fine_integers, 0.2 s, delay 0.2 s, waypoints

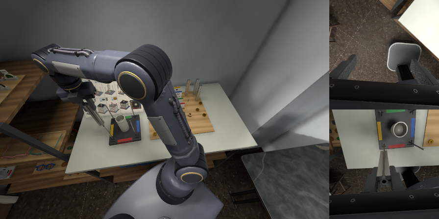R 494 -36 1182, -1 0 -100, -52 -85 0, 22. L 423 332 1173, 0 0 -100, 0 -100 0, 110. Base. Head -42 52. Camera 29 -49 1601, 46 -41 -79, -67 -74 0
49430,-3616,118194,-30225,8563,112,2182,42336,33186,117318,31402,-1,-31,11000,0,0,0,-7365,9070

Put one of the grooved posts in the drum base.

49430,-3616,117394,-30229,8566,125,1192,42335,33130,117331,31409,0,-15,11000,9,36,5,-7287,9051
